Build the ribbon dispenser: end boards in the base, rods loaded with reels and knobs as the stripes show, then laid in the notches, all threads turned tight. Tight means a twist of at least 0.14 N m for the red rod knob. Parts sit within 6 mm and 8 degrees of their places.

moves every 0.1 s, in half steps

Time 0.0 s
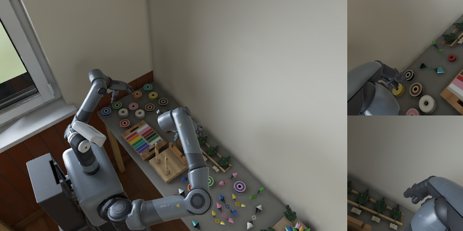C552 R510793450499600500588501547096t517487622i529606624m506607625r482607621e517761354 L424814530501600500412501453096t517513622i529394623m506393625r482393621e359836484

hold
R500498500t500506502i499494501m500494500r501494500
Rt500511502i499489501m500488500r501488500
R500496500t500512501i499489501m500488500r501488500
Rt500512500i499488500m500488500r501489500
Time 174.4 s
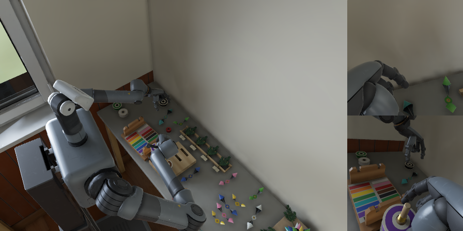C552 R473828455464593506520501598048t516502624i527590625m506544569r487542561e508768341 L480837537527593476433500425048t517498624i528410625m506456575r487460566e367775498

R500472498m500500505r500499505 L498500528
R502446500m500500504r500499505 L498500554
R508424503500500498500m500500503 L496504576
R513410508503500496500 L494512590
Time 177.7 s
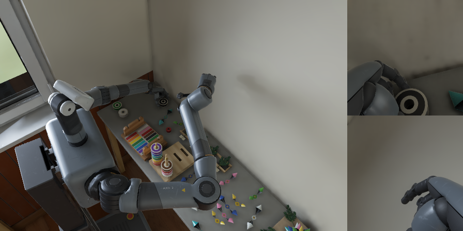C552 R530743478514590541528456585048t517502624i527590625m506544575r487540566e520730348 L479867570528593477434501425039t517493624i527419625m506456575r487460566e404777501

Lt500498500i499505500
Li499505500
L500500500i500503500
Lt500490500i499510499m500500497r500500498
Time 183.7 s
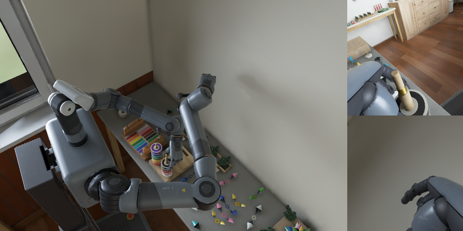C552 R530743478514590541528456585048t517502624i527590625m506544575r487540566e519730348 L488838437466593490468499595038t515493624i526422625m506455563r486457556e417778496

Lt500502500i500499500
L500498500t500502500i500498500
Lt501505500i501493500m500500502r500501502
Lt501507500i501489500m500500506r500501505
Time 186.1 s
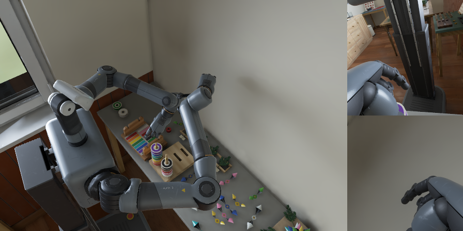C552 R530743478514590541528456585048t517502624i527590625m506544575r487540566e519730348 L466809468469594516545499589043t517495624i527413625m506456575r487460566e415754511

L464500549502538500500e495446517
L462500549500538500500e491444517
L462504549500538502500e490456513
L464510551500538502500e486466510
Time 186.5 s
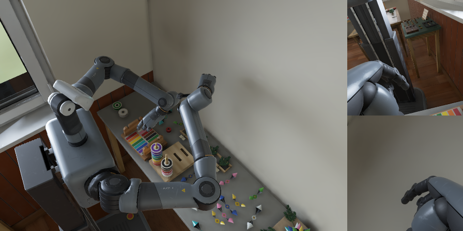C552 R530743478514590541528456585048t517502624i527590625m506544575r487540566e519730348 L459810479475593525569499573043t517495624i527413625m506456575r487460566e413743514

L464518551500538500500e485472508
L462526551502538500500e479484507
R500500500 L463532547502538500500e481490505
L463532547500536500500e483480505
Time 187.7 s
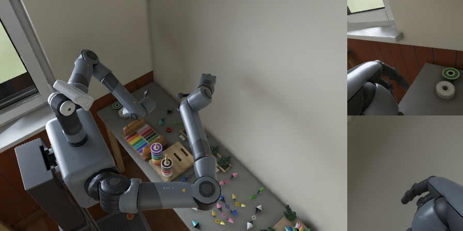C552 R530743478514590541528456585048t517502624i527590625m506544575r487540566e520730348 L435831514503593536600499494043t517495624i527413625m506456575r487460566e394736518

L462532549500538500500
L462532549500536500500
L462530549500536498500
L462530551500538498500
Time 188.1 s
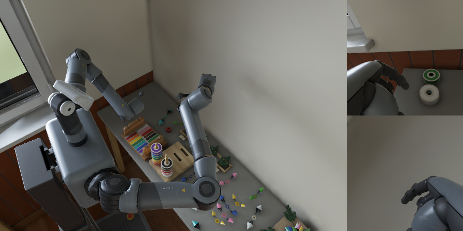C552 R530743478514590541528456585048t517502624i527590625m506544575r487540566e519730348 L427838525513593534594499466043t517495624i527413625m506456575r487460566e385734517

L462532551500538500500
L462534553502538500500
L463532555502538498500
L464532553500538498500
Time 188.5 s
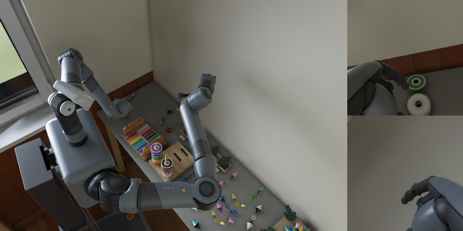C552 R530743478514590541528456585048t517502624i527590625m506544575r487540566e519730348 L420845537522593529580500440043t517495624i527413625m506456575r487460566e377732516

L462532553500536500500
L462532553500536500500
L464532553500538498500
L464530553500538498500
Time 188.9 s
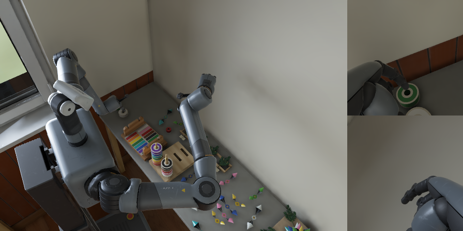C552 R530743478514590541528456585048t517502624i527590625m506544575r487540566e519730348 L412852548529593521560500420043t517495624i527413625m506456575r487460566e371731514

L464530551500536500500
L466530551500534498500
L468528548500532498500
L472522538500528500500
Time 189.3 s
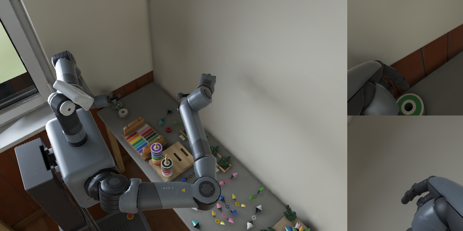C552 R530743478514590541528456585048t517502624i527590625m506544575r487540566e519730348 L405859559534593513537500407043t517495624i527413625m506456575r487460566e369733513

L482514526500518500500
L492506511
hold
L502498498500500500500
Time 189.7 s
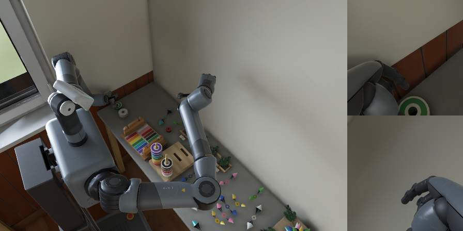C552 R530743478514590541528456585048t517502624i527590625m506544575r487540566e519730348 L403860561534593511532500405043t517495624i527413625m506456575r487460566e369735513

hold
L500504500
L500512500
L500520500t500497500i499505500
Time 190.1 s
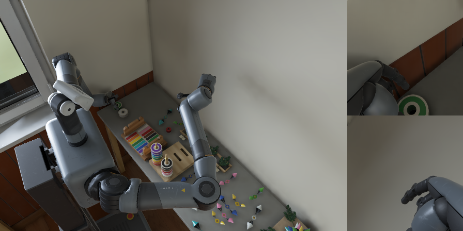C552 R530743478514590541528456585048t517502624i527590625m506544575r487540566e519730348 L403862561534593511532500405043t517494624i527413625m506456575r487460566e369736513

L500526500e517524505
L500526498i499505500
L502520502t500498500i499505500
L498516500t500498500i500505500
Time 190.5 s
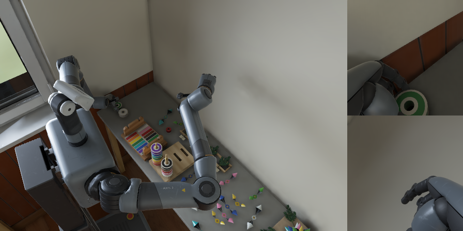C552 R530743478514590541528456585048t517502624i527590625m506544575r487540566e519730348 L403867561534593511532500405037t517492624i527420625m506456575r487460566e372741514

Lt500502500i500505500
Lt500498500
Lt500489500i499510499m500500498r500500498
Lt501480498i499516497m500500497r500500497
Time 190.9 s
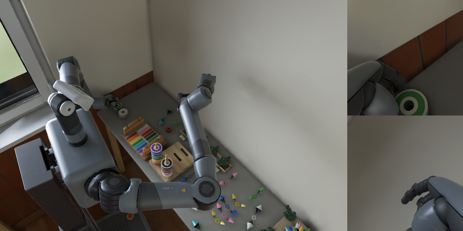C552 R530743478514590541528456585048t517502624i527590625m506544575r487540566e519730348 L403868561534593511532500405036t516491624i526422625m506456574r487460565e372741514

Lt502480498i499517496m500500497
Lt502478498i498520496m500500497r500500497
L500488500m500500497r500500497
L500464498m500500497
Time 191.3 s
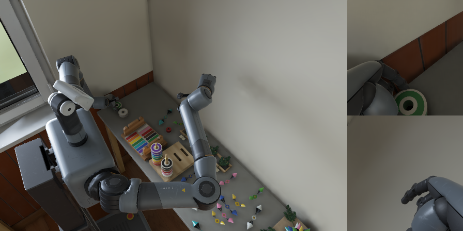C552 R530743478514590541528456585048t517502624i527590625m506544575r487540566e519730348 L403867561534593511532500405034t515490624i526422625m506456570r487459562e372740514

L506444489500496500500t504479498m500500497r500500497
L510436473500488500500
L519440454498480500500m500500497r500499497
L525452439496472499500
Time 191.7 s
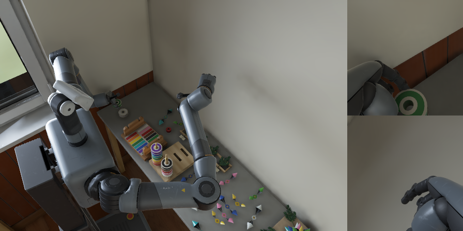C552 R530743478514590541528456585048t517502624i527590625m506544575r487540566e520730348 L406852554533593514543499410034t515490624i526422625m506456566r487459558e368729513

L529464430496466499500m500500497r500499498
L530468424496464499500
L532468422496464499500
L532468420496464499500m500499499r500499499
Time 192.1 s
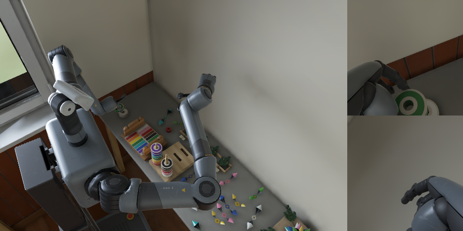C552 R530743478514590541528456585048t517502624i527590625m506544575r487540566e519730348 L412845537529594520565496425034t515490624i526422625m506456564r487458557e368725513

L535468418496462499500
L534468420496462499500
L534472422496464499500
L534474424496464499500
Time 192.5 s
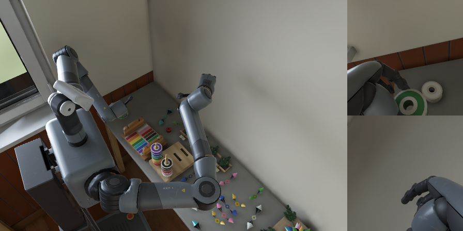C552 R530743478514590541528456585048t517502624i527590625m506544575r487540566e519730348 L418839522524594524582494443035t515490624i526422625m506455563r486457556e372728514

L532478424496464499500t505479498
L534486422496462499500
L534492420498462500500e561532513
L534498422498464500500
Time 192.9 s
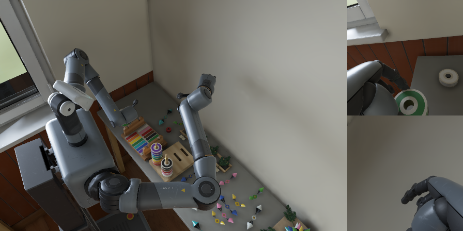C552 R530743478514590541528456585048t517502624i527590625m506544575r487540566e520730348 L425835504517595527595492468035t517490624i526422625m506455563r486457556e383734517

L534500424496464499500
L534500424494464499500
L532500424494464499500
L532502422496462499500
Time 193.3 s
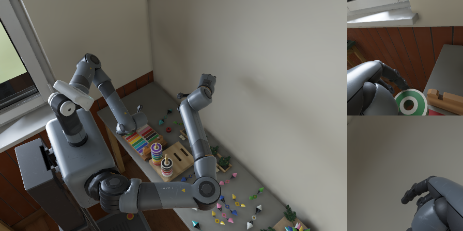C552 R530743478514590541528456585048t517502624i527590625m506544575r487540566e520730348 L432835485509596528600491499035t517490624i526422625m506455563r486457556e395742517

L534502422496462499500
L534500422496464499500
L532500426496464499500
L532500426494464499500
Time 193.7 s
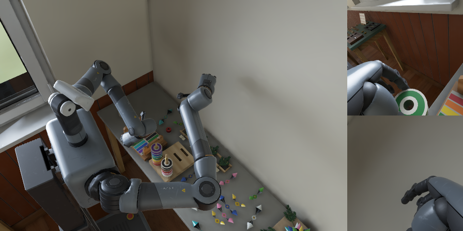C552 R530743478514590541528456585048t517502624i527590625m506544575r487540566e520730348 L439835468501596527596491527035t517490624i526422625m506455563r486457556e406750514

L532500424494464499500
L532500424496464499500
L532500422496464499500
L532500424494464499500
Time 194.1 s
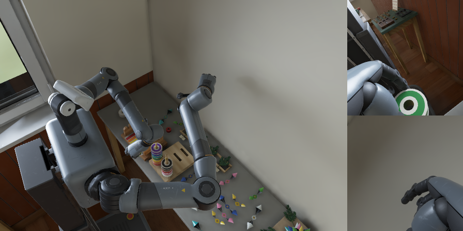C552 R530743478514590541528456585048t517502624i527590625m506544575r487540566e520730348 L446835451494597523585493553035t517490624i526422625m506455563r486457556e414757510

L532500426494464497500
L530500426496464497500
L530500426496464499500e526522478
L532500426496464499500
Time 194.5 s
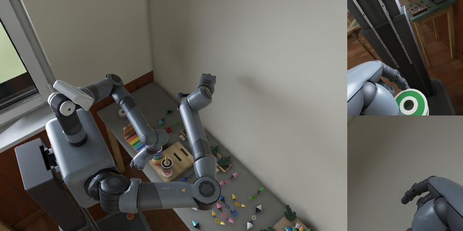C552 R530743478514590541528456585048t517502624i527590625m506544575r487540566e519730348 L452835434489598518566494574035t517490624i526422625m506455563r486457556e420763505

L528500434496468497500
L520500446496474497500
L513500466496484497500
L506500487498494500500
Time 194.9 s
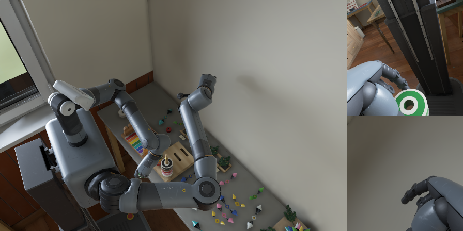C552 R530743478514590541528456585048t517502624i527590625m506544575r487540566e519730348 L456835424487598515554495584035t517490624i526422625m506455563r486457556e423768501

L500500498498498500500
hold
hold
B500500505
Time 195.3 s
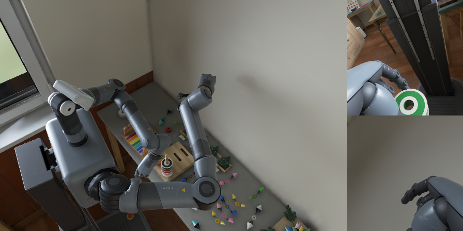C552 R530743478514590541528456585048t517502624i527590625m506544575r487540566e519730348 L456835424487598514553495585035t517490624i526422625m506455563r486457556e423768501

B500500518
B500500537
R495500505 B500500553
L497500506t502479497 B500500561
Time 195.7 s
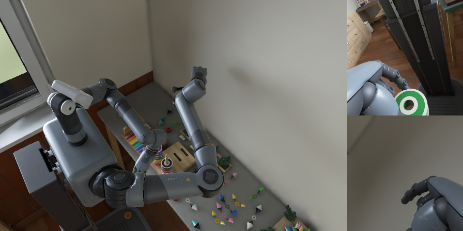C552 R519743492509590543518456588048t517502624i527590625m506544575r487540566e523730360 L452835430485598512543495590035t517490624i526422625m506455563r486457556e412768502

B500500559
L498498500 B500500551
B500500536
B500500518
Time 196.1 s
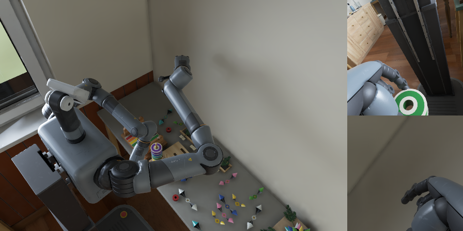C552 R502743508503590543505456590048t517502624i527590625m506544575r487540566e525730379 L444835437484598510529496595035t516490624i526422625m506455563r486457556e393768503

R505500495 L503500496
R507500497
hold
hold
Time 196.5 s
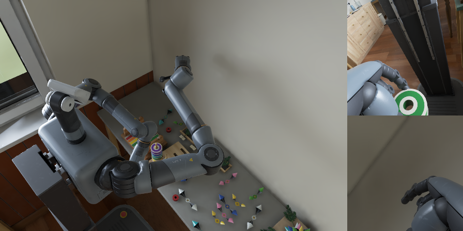C552 R503743508503590544505456590048t517502624i527590625m506544575r487540566e525730380 L445835436484598510530495595035t516490624i526422625m506455563r486457556e393768503

hold
L518480501500496502500
L540458500499490504500t504479498
L559440501499486508500
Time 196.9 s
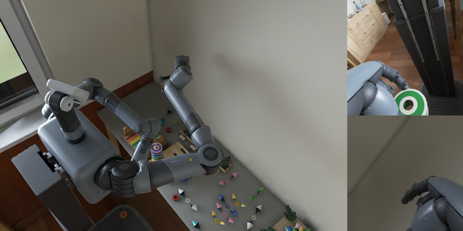C552 R502743508503590544505456590048t517502624i527590625m506544575r487540566e525730380 L449831436482598509526496596035t516490624i526422625m506455563r486457556e396767503

L568428502500484510500
L572424503500484510500
L572424503499484508500
L577432502499482508500
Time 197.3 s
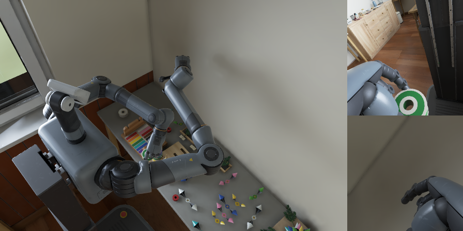C552 R503743508503590544505456590048t517502624i527590625m506544575r487540566e525730380 L466813437473596505513498599035t516490624i526422625m506455563r486457556e407762501

L583446502498480510500
L585470503498480512500
L581494502500482510500
L561514501501486506500
